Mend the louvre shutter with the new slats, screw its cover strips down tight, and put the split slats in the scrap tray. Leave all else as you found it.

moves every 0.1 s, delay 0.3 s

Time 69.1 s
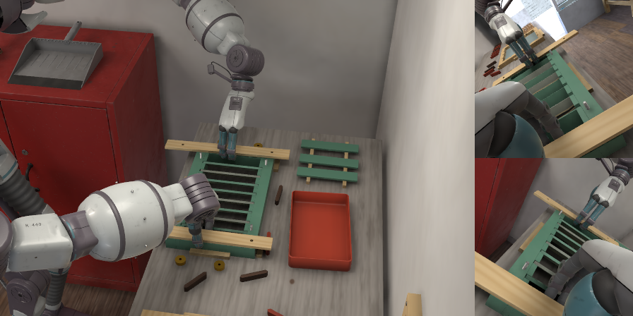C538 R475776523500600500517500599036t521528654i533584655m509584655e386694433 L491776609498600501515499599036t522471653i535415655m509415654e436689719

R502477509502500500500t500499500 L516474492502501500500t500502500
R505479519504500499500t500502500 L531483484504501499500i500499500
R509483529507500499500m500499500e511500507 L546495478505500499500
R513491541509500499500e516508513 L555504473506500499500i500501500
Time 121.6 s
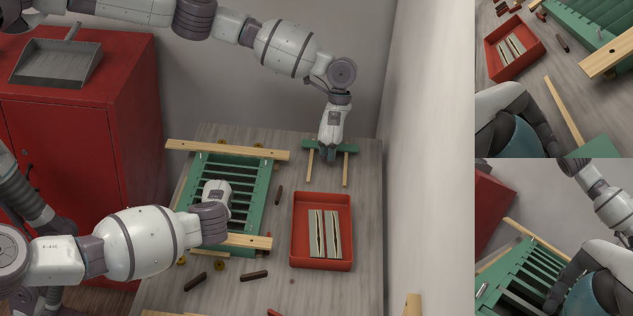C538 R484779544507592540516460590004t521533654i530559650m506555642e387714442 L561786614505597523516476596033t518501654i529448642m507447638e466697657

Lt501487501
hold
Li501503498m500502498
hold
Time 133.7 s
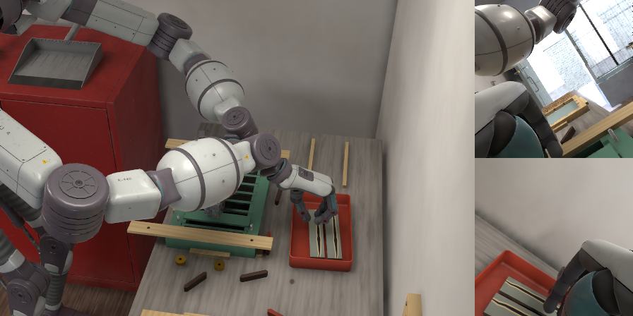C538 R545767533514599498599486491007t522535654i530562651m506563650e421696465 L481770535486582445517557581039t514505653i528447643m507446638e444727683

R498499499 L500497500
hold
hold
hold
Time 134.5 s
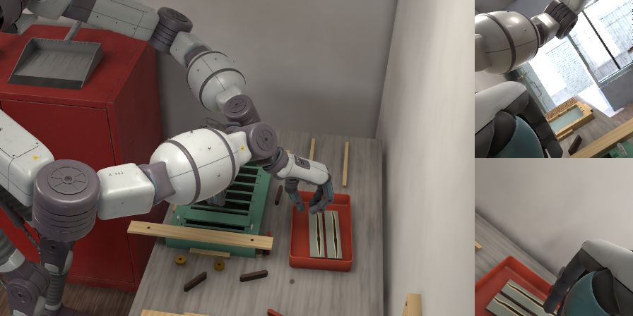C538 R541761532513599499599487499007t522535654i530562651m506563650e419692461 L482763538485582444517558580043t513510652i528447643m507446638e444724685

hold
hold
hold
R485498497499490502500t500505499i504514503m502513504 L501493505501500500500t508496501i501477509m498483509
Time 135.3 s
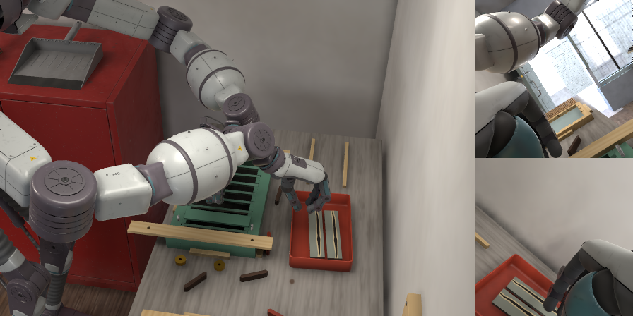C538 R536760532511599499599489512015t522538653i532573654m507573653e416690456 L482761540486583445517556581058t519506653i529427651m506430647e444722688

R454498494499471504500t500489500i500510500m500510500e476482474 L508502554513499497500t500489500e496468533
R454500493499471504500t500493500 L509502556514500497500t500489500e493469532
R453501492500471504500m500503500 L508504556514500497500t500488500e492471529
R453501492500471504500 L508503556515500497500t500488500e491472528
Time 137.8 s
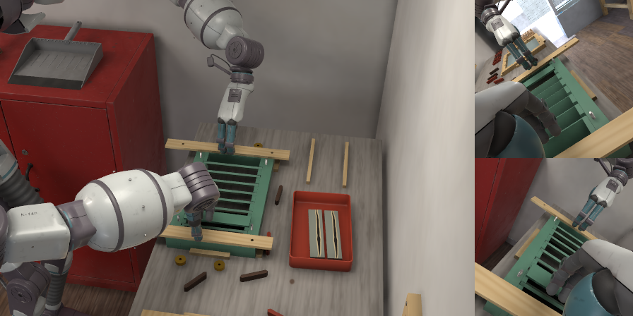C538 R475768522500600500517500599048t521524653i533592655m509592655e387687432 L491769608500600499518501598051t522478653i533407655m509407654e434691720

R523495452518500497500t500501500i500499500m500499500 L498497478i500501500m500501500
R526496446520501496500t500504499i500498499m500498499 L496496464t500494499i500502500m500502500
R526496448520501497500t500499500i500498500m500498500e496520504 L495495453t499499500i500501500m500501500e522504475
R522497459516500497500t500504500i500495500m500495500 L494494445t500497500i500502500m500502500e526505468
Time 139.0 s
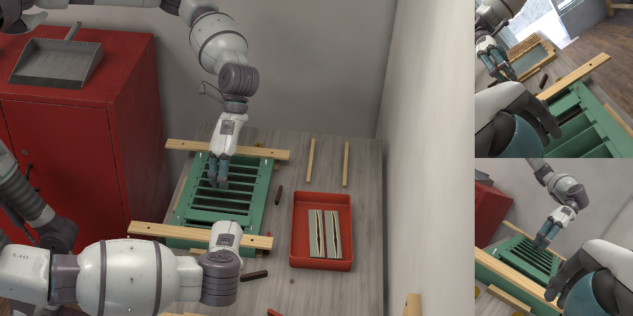C538 R491763493507591541515459590023t521537653i533580654m509580654e381700432 L486766562500600500517500598040t521472653i533412655m509412655e456697687

Rt500498500i500501500 L497502473
Rt500499500 L498500487
L499500496
hold
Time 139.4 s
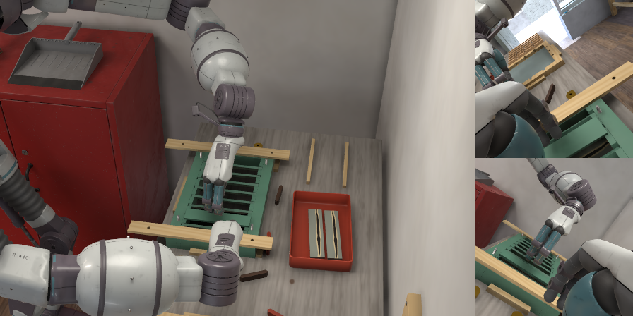C538 R491764493507591541516459590021t521538653i533579654m509579654e381700432 L484768542500600500517500598040t521472653i533412655m509412654e461700673

hold
hold
L501506500
L502511500500499500500
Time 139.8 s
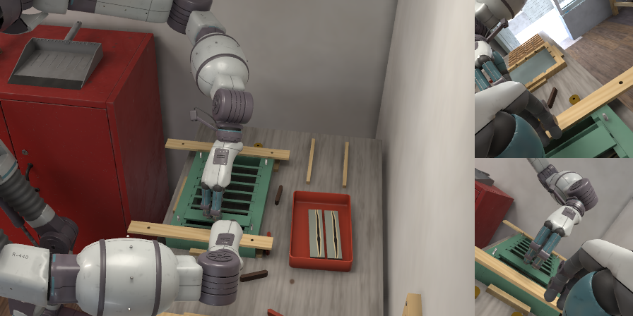C538 R491764493507591541516459590022t521537653i533579654m509579654e381700432 L484768540501600500517500598040t521472653i533412655m509412654e461700672

L502515500
L501513500
L500512500
L500509501
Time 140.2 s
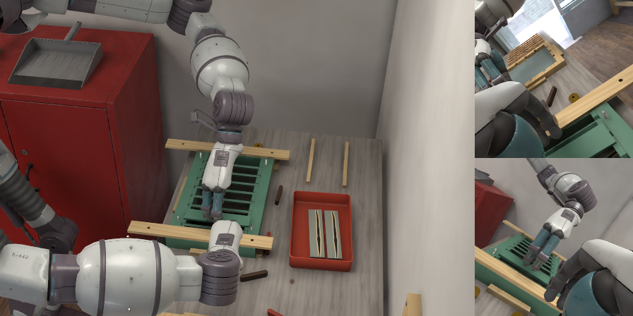C538 R491764493507591541516459590022t521537653i533579654m509579654e381700432 L485771540501600500517500599040t521472653i533412655m509412654e461702672

L500506502
L500504503
L500505502
L500505501
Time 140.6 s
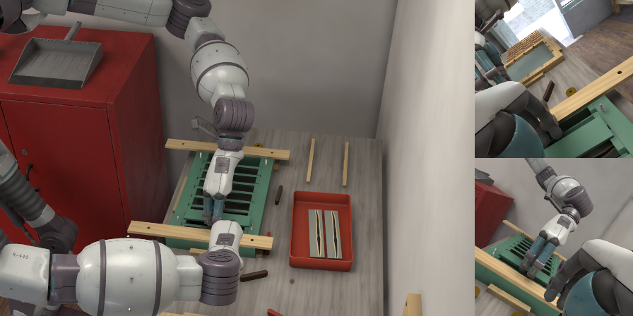C538 R491764493507591541516459590022t521537653i533579654m509579654e381700432 L485775540501600500517500599040t521472653i533412654m509412654e460704672

L500505501
Lt500502501m500500501
hold
Lt499504501i501498501m500499501
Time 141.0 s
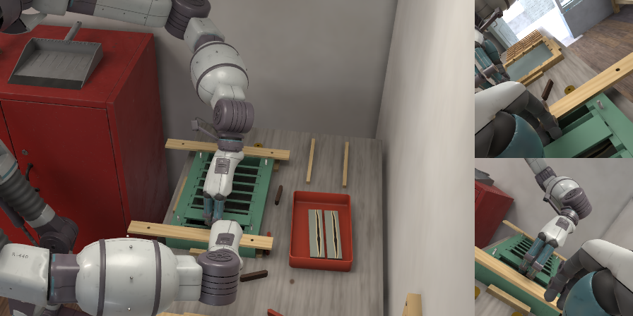C538 R491764493507591541516459590022t521537653i533579654m509579654e381700432 L485776541501600499516500599038t522471653i533413654m509412654e460705672

hold
Lt499499500i500502500m500502500
Lt500496500i500505500m500504500
hold
Lt500501500i500499500m500499500
Lt500496499i500501499m500501499
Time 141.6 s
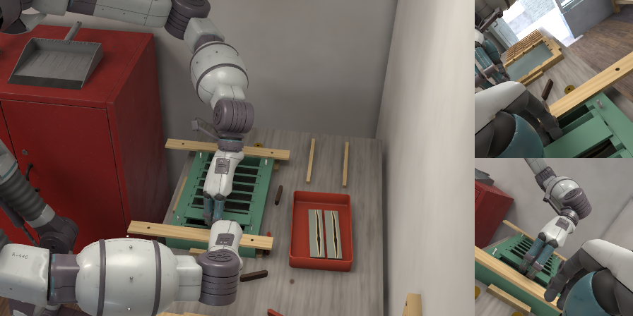C538 R491764493507591541516459590022t521537653i533579654m509579654e381700432 L485776541501600499516500599033t521468653i534415655m509415654e460705672

Lt500492498i499503499m500503499
Lt501489498i499505499m500504499
hold
L500501500i500505499m500505499
L500499500i500506499
L500497500
L500495500
L500492500e502493501
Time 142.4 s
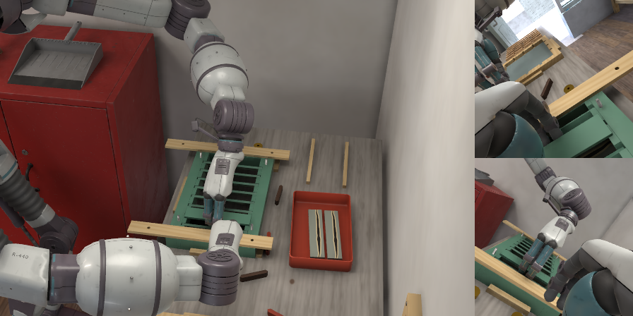C538 R491764493507591541516459590022t521537653i533579654m509579654e381700432 L485776541501600500516500599031t522467653i534416654m509415654e460705672

L500490500
L501488500
L500487500
L500486500
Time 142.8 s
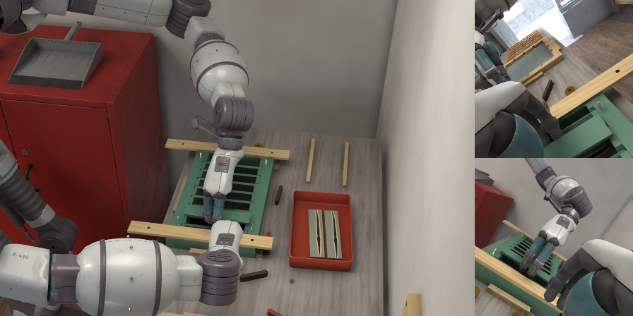C538 R491764493507591541516459590022t521537653i533579654m509579654e381700432 L485773541501600500517500599031t522467653i534416654m509415654e460703673

L500487500
L500491500
L500495500
hold
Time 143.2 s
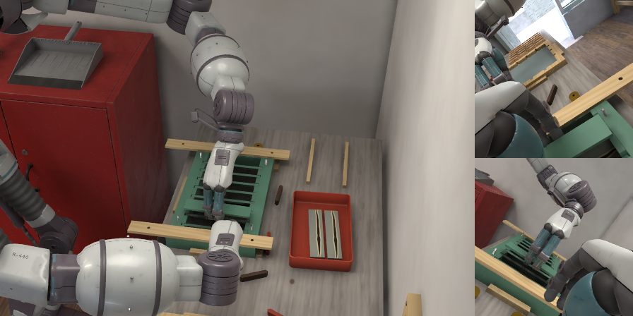C538 R491764493507591541516459590022t521537653i533579654m509579654e381700432 L485768541501600500516500599031t522467653i534416654m509415654e461701673

hold
L509500506
L519499513
L531499523e498496511
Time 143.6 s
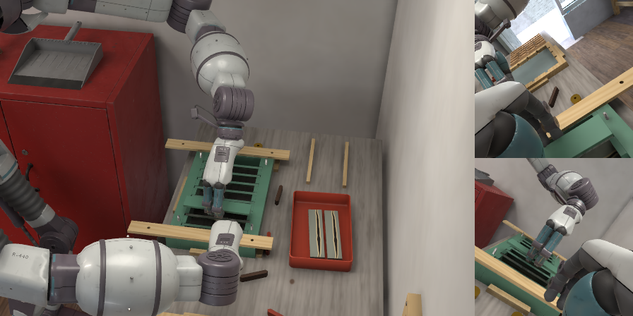C538 R491764493507591541516459590022t521537653i533579654m509579654e381700432 L485767541501600500516500599031t522467653i534416654m509415654e461700673

L539499529e497495512
L547499534e497496512
L551498536e497496509
L552500538500499499500e498497507
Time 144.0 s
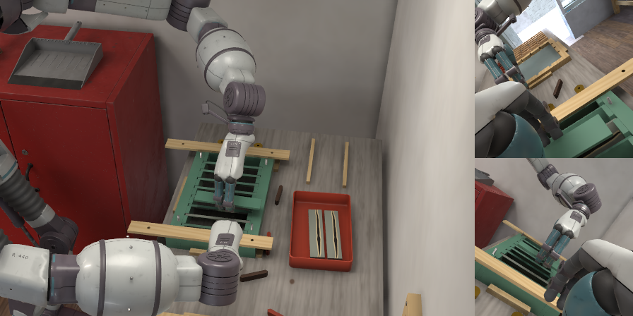C538 R491764493507591541516459590022t521537653i533579654m509579654e381700432 L496767549501600500517500599031t522467653i534416654m509415654e460699677

R500500502 L552498537e500497503
R498500510 L551499537e501497499
R496500522 L551500537e503498495
R494498537 L552498537e505496492
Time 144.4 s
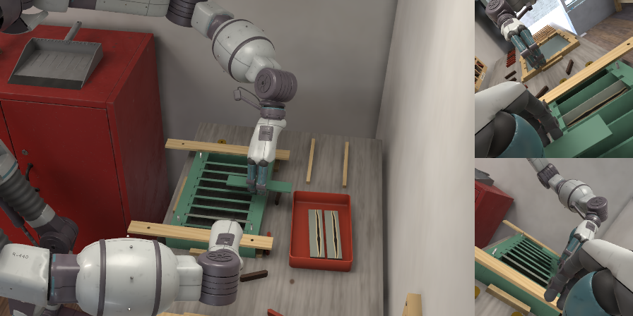C538 R491764493507591541516459590022t521537653i533579654m509579654e381700432 L516766564501600499516501599031t522467653i534416654m509415654e459698680

R491500549 L551500538501500499500e506497488
R489499557501500499500 L552498538e507495483
R489498560 L551499537e509494477
R489501559 L548505534501499499500e510496471
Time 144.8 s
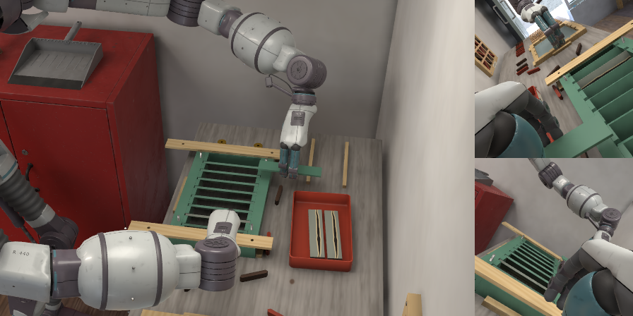C538 R488764506507591540516459590022t521537653i533579654m509579654e381701432 L537766580501600499516501599031t522467653i534416654m509415654e461697677

R490504553 L544514531
R493509536 L532525523
R496515521 L519535513
R499511508 L508534505
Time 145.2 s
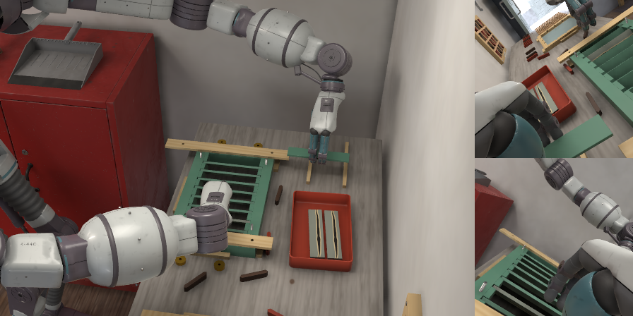C538 R484764530507591541515459590022t521537653i533579654m509579654e383702434 L557767594501600499516501599031t522467653i534416654m509415654e465696665

L503524500
L500517500
L499514499
L500508500501500499500
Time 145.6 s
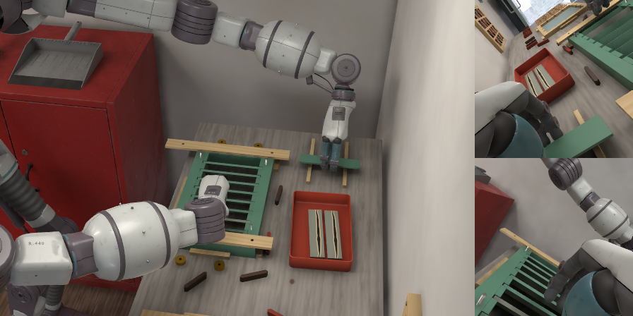C538 R483768535507591541515458590022t521537653i533579654m509579654e384705436 L562779598501600499515501599031t522467653i534416654m509415654e466700653

hold
hold
hold
hold
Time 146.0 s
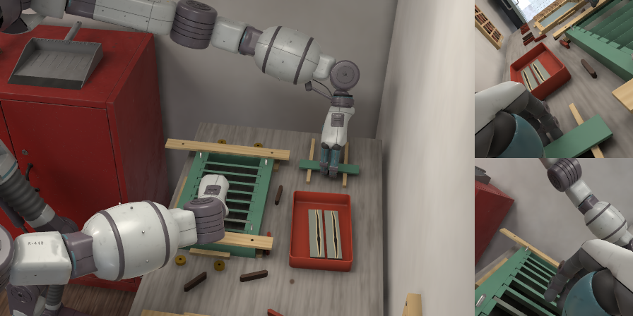C538 R483768535508591541515458590022t521537653i533579654m509579654e384705436 L562782598502600500515500599031t522467653i534416654m509416654e466701652

L500501500t501495499i499502499m500502499
L500500500t500501500i500501500m500501500
Li500499500m500499500
R500500500 L500499500
Lt500501500i500499500m500498500
L500496500i500498500
L500489499501500500500t500505500i500495500m500495500
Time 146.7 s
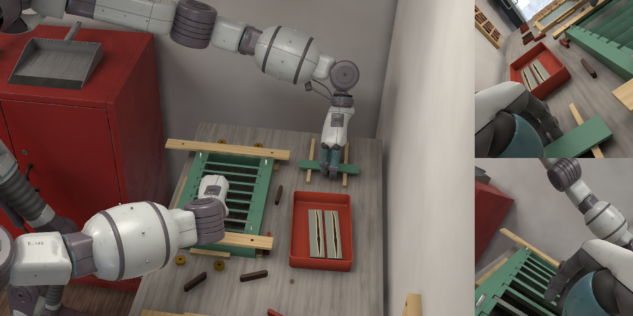C538 R483768535508591541515458590022t521537653i533579654m509579654e384705436 L562782598502600500515500599034t522469653i534415654m509415654e466701652

L499482496503500500500t500505500m500496500
L495483488508501499500e504485506
L492489479513501499500e505484498
L492494477514501499500e506485490
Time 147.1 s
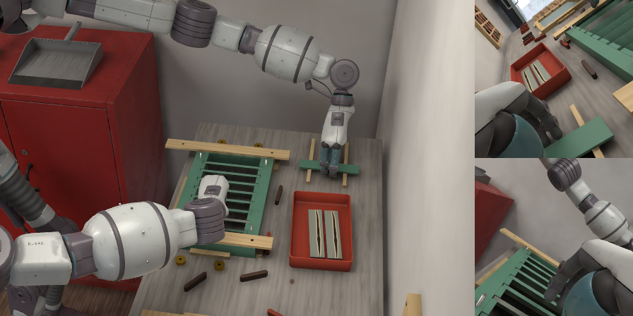C538 R483768535507591541515458590022t521537653i533579654m509579654e384705436 L562779598503600501515498599040t521471653i534412655m509411654e466700654

L493497480512501499500
L497497488508501499500
hold
L500500501
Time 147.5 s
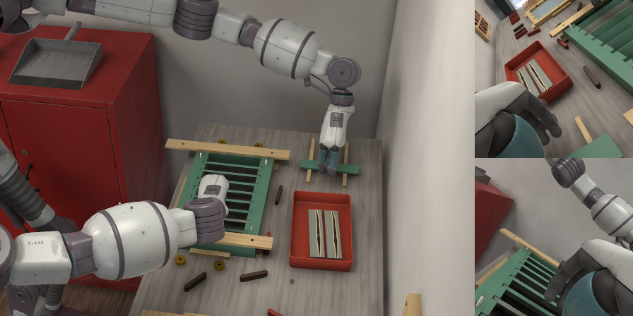C538 R483768535507591541515458590022t521537653i533579654m509579654e384706436 L559775591504598518516482597044t521474653i534410655m509409654e468694652

hold
hold
Lt499511500i498503501m498503501
Lt498513501i498507499m498507498
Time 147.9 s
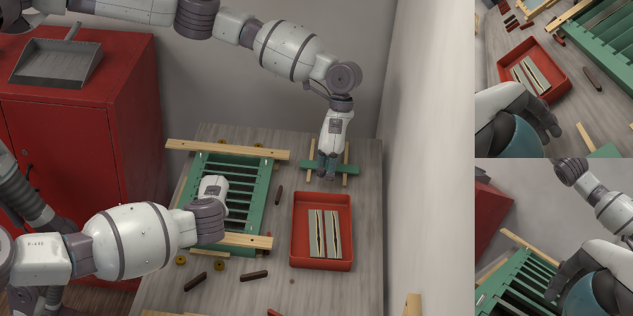C538 R483768536507591541515458590022t521537653i533579654m509579654e384705436 L558774589505597523517477596044t521474653i534410655m509409654e468693651

Lt498513500
Lt498509501i499507499m498507498
Lt498508500i499507498m499506497
Li499507498m499506497
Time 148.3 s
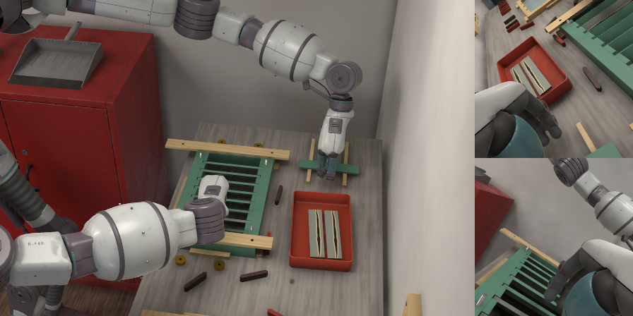C538 R483768535508591541515458590022t521537653i533579654m509579654e384705436 L558774589505597522517477596050t520484654i532414654m508414653e468693651

Lt499506499i499507498m499506497
Lt499505500i500507498m500506497
Li500506498m500506497
Lt500502500i500506498m500506497
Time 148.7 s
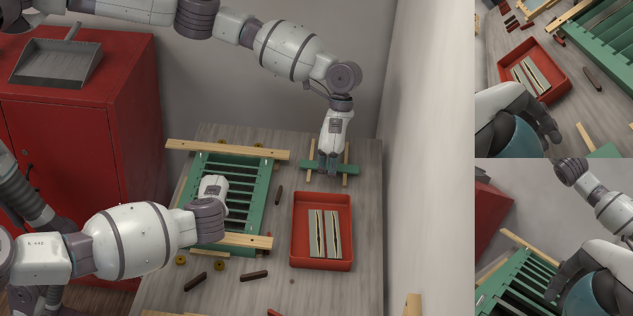C538 R483768535508591541515458590022t521537653i533579654m509579654e384705436 L558774589505597522517477596051t518493654i531423652m506421650e468693651

Lt500503500i499506498m500505498
Lt499504500i499506498m500505498
Li499506497m500505498
Rt500499500i498497500m498496500 Lt499503499i500506497m500505498
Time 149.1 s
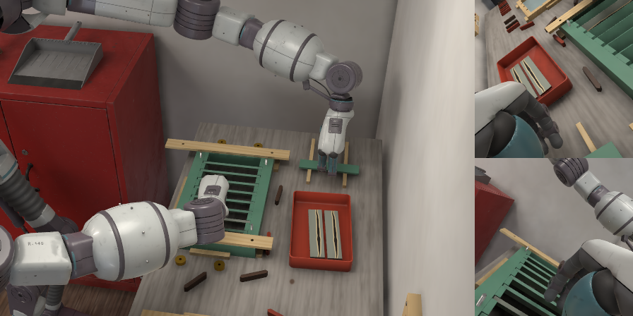C538 R483768535508591541515458590022t521537653i533579654m509579654e384705436 L558774589505597522517477596048t517497654i531430650m506429646e468693651

Lt500503499i500506497m501505498
Ri498497500m499495499 Li500506497m501505498
Ri498497500m499495499 Lt500502500i500506497m500505498
Ri499497500m499495498 Li500505497m500504498
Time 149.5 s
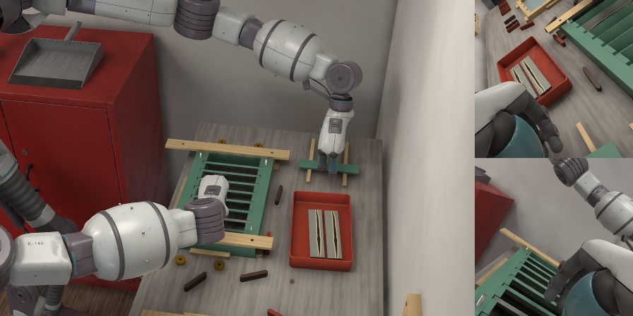C538 R483768535508591541515458590021t521536653i532578654m508577654e384705436 L558774589505597522517477596045t516502653i530438647m506435644e468693651

Ri499497500m499495499 Li499505498m500504498
Ri500496499m499495498 Lt500501500i499504498m500504498
Ri500495499m500495499 Li500504498m500504498
Ri500495499m500495498 Lm500504498
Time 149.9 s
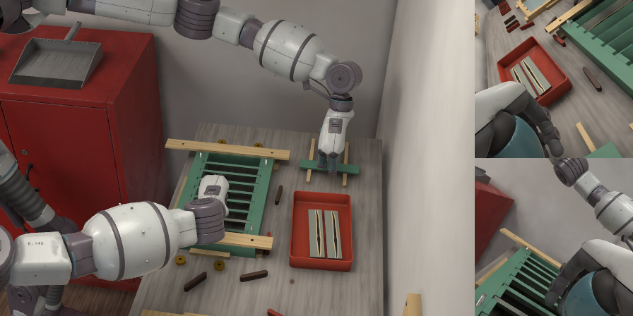C538 R483768535508591541515458590017t521536653i530574654m506571653e384705436 L558774589505597522517477596042t516504653i530445643m507440642e468693651

Ri500496499m500496499 Li500502499m501504498
Ri499495499m500497499
Ri499495499
Ri500495499
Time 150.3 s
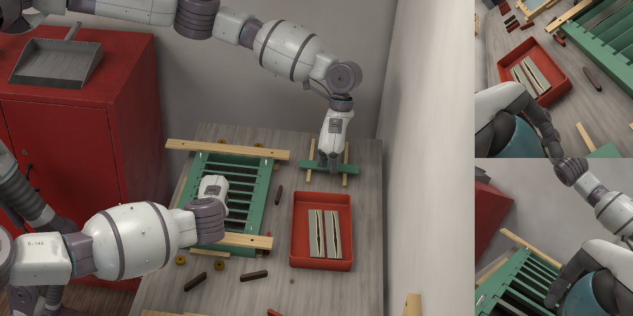C538 R483768535508591541515458590011t521536653i530569653m506565651e384705436 L558774589505597522517477596038t516505653i530449641m506445639e468693651

R500501500i500497499 L500501500
R501507504500499500500 L499508500
R501514508 L498515500500501501500t500501500
R502519512e508507508 L499520500
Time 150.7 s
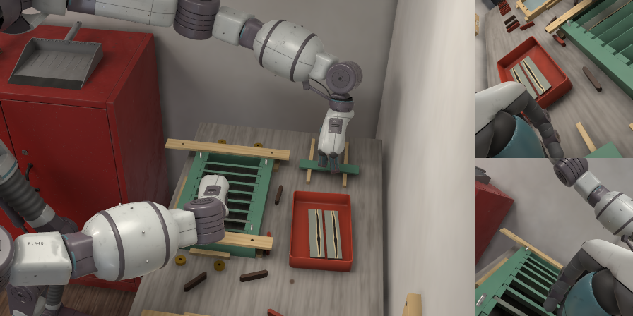C538 R483768535508591541515458590007t521536653i530563652m506563650e384705436 L558774589505597522517477596037t516505653i529450641m507447638e468693651

R503519512t500499500 L500518500
R503516512 L500514500
R501514511 L499512501
R501509508 L500509501
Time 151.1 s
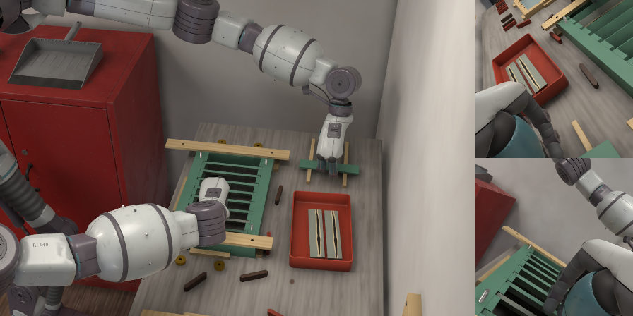C538 R484774539507591541515458590007t521536653i530562652m506563650e387708439 L558780589504597522518478596038t516506653i529450641m507447638e468696647

R500507506 L500508501
R500508505 L500506501
R500508504t501501500 L501505502
hold
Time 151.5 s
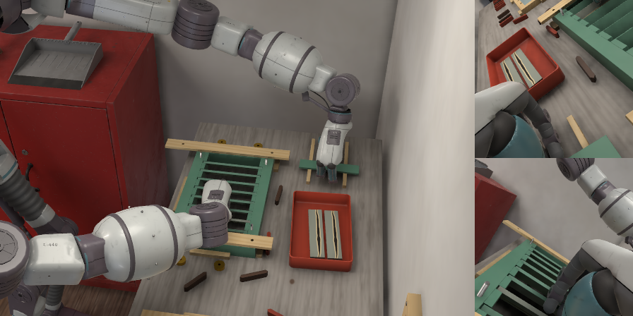C538 R484778542507591541515458590008t521534653i530562652m506563650e388711441 L558785590504597522518477596038t516506653i529450641m507447638e467698645

R500504501501500500500
R500503500
hold
hold
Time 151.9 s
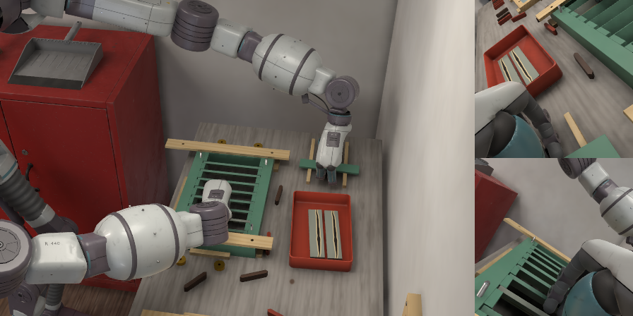C538 R484779544507591540515459590008t521534653i530562652m506563650e389711442 L558786590504597522518477596038t516506653i529450641m507447638e467699645

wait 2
Rt501501501i500498499m501495497
hold
Rt500501500i500498499
Ri500499499m500498498
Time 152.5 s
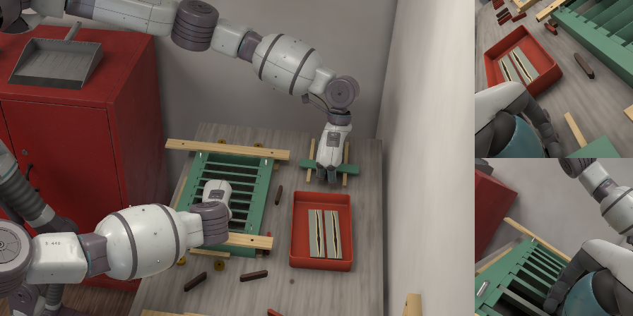C538 R484779544507591540515460590008t521534654i530562651m506562650e389711442 L558786590504597522518477596038t516506653i529450641m507447638e467699645

Ri500499499
Ri500499499m500499498
Ri500498499m500499498
Ri500498499m500499498
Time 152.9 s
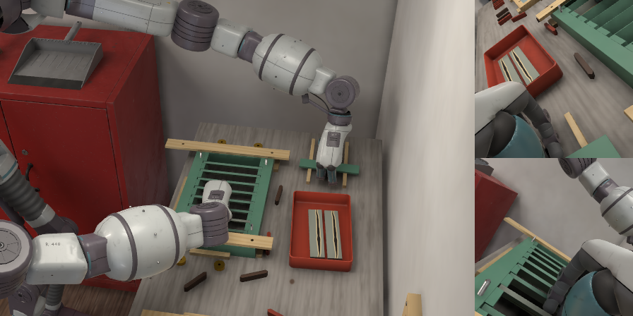C538 R484779544507591540515459590003t521535654i530559649m507557645e389711442 L558786590504597522518477596038t516506653i529450641m507447638e467699645

Rm500498498
Ri500499499m500498498
Rm500498497
Rm500497497
Ri500499499m500497497
Rm500496496
Ri500499499m500495496
Ri500499499m500495496
hold
Lt500498500
Lt502489502
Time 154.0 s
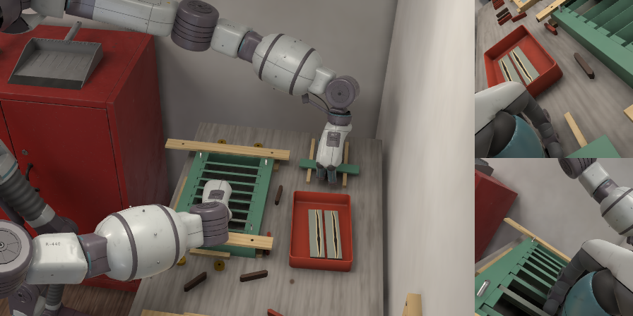C538 R484779544507591540514459590002t521533654i530557647m508556642e389711442 L558786590504597522518477596038t516506653i529450641m507447638e467699645

Lt502486502
Lt502486502
Lt502486502
Lt502486501i500502499m500502499
